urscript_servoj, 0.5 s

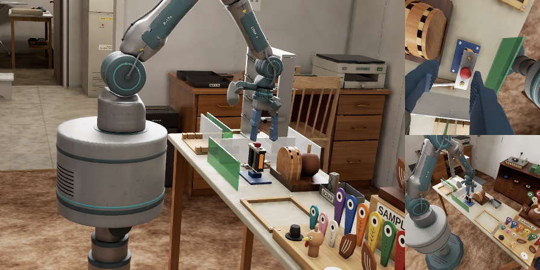R joints 20 33 114 0 39 -89, 471 -162 152, -10 3 -99, -93 35 11, 60. Torso joints 204. Base. Camera -861 -1468 658, 62 74 -26, 78 -63 7
servoj([0.3503, 0.5694, 1.9862, -0.0051, 0.6891, -1.5586])
rq_move(84)
set_torso([0.204])
set_base([0.000, 0.000, 0.0000])

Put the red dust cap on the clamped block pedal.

servoj([0.3498, 0.3723, 2.0450, -0.0046, 0.8303, -1.5589])
set_base([0.000, 0.000, 0.0002])
